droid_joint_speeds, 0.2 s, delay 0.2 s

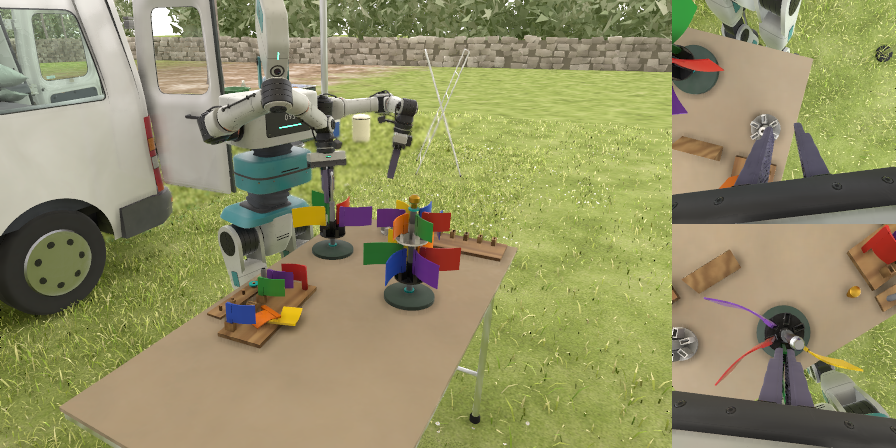R joints 114 -4 -108 114 -81 71 139, 294 39 964, 16 -8 -98, -42 -91 1, 5. L joints 85 81 -80 118 -77 98 -104, 325 347 998, -16 -12 -98, -61 79 0, 32. Torso joints 402. Base. Camera 1439 -1085 1527, -65 66 -38, 71 70 -1

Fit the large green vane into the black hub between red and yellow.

[-0.03, -0.02, -0.05, -0.01, -0.05, -0.04, 0.03, 1.00, 0.00, 0.00, 0.00, 0.00, 0.00, 0.00, 0.00, 0.75, 0.000, 0.000, 0.000, 0.00]
